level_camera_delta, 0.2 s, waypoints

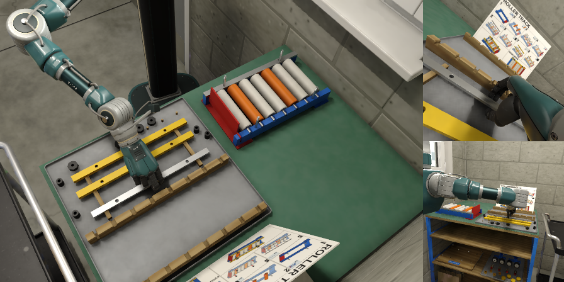R -115 987 458, 12 98 -16, 55 -20 -81, 24, tips 15 27 124, 24 66 125, 6 66 125, -10 40 66, -21 39 60. Base. Camera 1013, 5 86 51, 100 -5 0

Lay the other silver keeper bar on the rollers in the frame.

R502499499513500509500t500499500i500500500m500500500r500500500l501500500 B500500500
